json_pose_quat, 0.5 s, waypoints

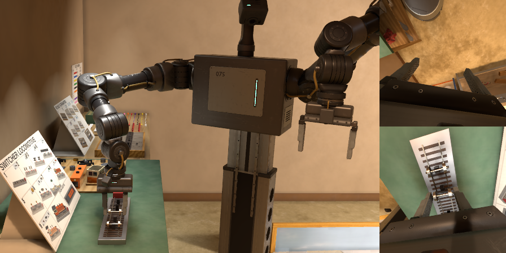R 509 -254 57, 0 0 -100, 54 -84 0, 51. L 440 367 349, 0 0 -100, 0 100 0, 110. Base. Camera 1477 490 605, -88 -44 -21, -45 89 4
{"right": {"position": [0.509, -0.254, 0.057], "rotation": [0.001, 0.959, 0.282, -0.001], "gripper": 0.051}, "left": {"position": [0.440, 0.367, 0.349], "rotation": [0.000, 0.000, -1.000, 0.000], "gripper": 0.110}, "base": [0.000, 0.000, 0.000]}

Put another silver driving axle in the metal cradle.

{"right": {"position": [0.511, -0.253, 0.052], "rotation": [0.001, 0.959, 0.282, 0.000], "gripper": 0.040}}
